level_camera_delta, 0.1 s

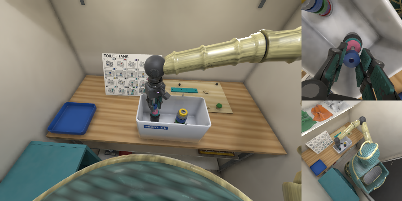R 19 505 408, 0 100 0, -91 0 -42, 28. Base. Camera 702, 0 75 66, 100 0 0

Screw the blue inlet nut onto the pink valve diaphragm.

R503505491500500500491 B500500500
